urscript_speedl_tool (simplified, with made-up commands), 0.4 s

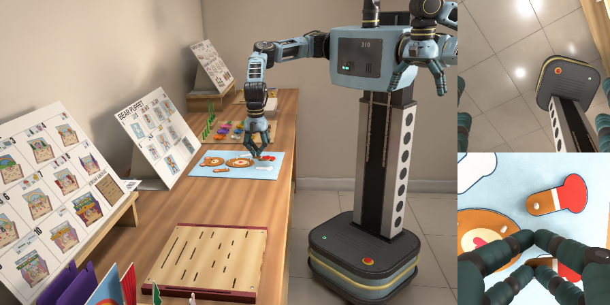R 70 507 1292, 0 100 2, 94 0 -33, 0, tips 19 -6 130, 19 7 130, -19 8 131, -19 -8 131. L 515 258 1059, 0 100 0, -78 0 63, 112, tips 19 66 131, 19 -66 131, -19 -66 131, -19 66 131. Base. Camera 1343, -3 37 93, 100 7 0

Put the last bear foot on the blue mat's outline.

right: speedl(in_tool([-0.014, 0.008, 0.008, 0.00, 0.00, 0.01]), a=5)
right: rq_move(255)
right: set_thumb([0.000, 0.000, 0.000])
right: set_index([0.000, 0.000, 0.000])
right: set_middle([0.000, 0.000, 0.000])
right: set_ring([0.000, 0.000, 0.000])
left: speedl(in_tool([0.000, 0.000, 0.000, 0.00, 0.00, 0.00]), a=5)
left: rq_move(0)
left: set_thumb([0.000, 0.000, 0.000])
left: set_index([0.000, 0.000, 0.000])
left: set_middle([0.000, 0.000, 0.000])
left: set_ring([0.000, 0.000, 0.000])
set_base([0.000, 0.000, 0.000])
